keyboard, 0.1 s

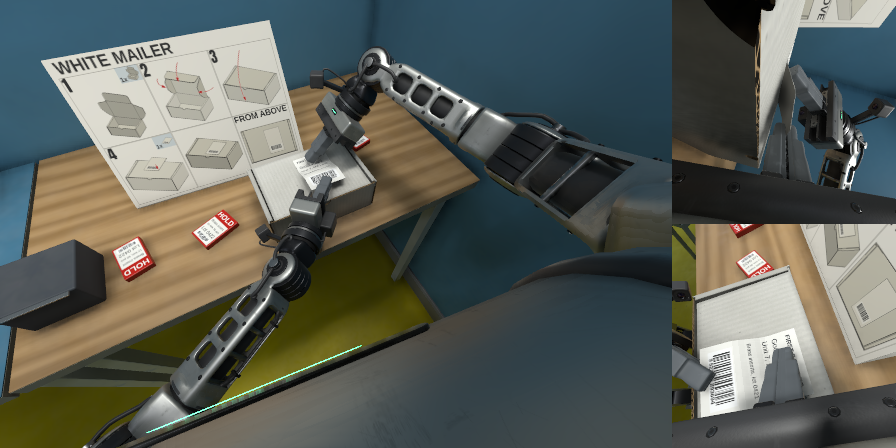R -53 406 430, -62 74 -26, -37 1 93, 0. L -21 404 349, 27 6 96, -3 -100 7, 0. Base. Head -20 58. Camera 1305, 0 85 53, 100 0 0

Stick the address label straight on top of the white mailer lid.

L> r1 z13
